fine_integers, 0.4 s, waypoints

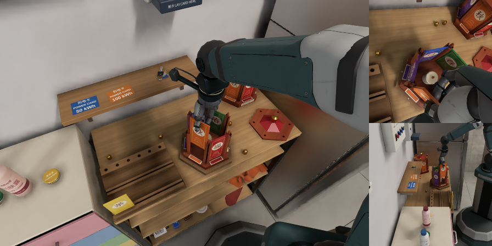R 359 -292 227, 20 56 -80, -27 -75 -60, 0, tips 20 60 116, 23 69 98, 5 72 104. Base. Camera 317 54 730, 13 -58 -80, -98 -20 -1
35949,-29176,22692,-24681,4246,-1474,0,1950,5973,11554,2303,6948,9821,466,7210,10363,0,0,0

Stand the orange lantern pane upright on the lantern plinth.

35978,-29188,15997,-24676,4244,-1523,0,2202,6930,10924,2289,6789,9865,464,7101,10390,13,-1,1
